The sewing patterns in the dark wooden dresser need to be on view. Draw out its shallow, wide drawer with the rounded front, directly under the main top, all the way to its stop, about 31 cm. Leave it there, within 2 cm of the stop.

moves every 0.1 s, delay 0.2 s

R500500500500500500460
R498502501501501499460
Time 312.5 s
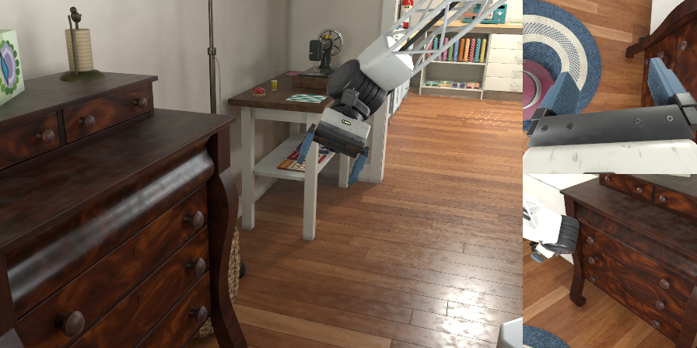C520 R535584487464565433408464514094e660452465

R495506503504502498460
R490514505508503496500
R483522508513505494460
R475531512519508493460
R467538517524512493460
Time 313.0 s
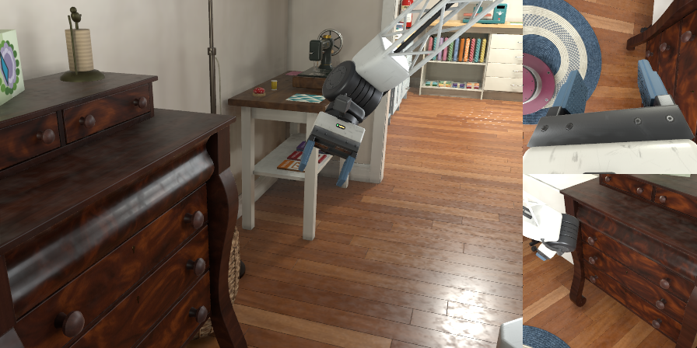C520 R531590489465574442407467514054e656452466

R461542520526513496460
R458543521526513501500
R456541521524513506500
R454539521522512510500
R453537521521511514500
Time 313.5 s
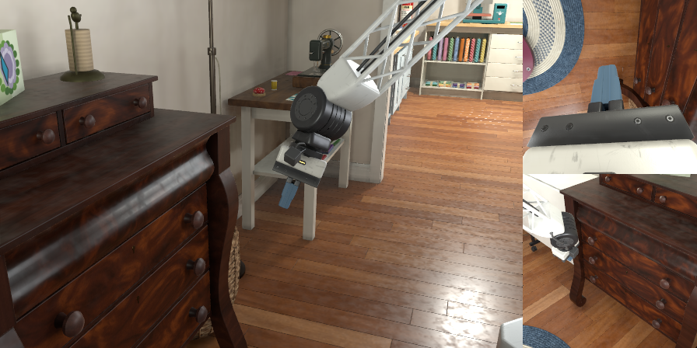C520 R511611500460591487409463521000e636456470

R452536521520510516500
R451534522519509518500
R451532522518509519500
R450528522518509521500e457545504
R448526522517508523500e453547506
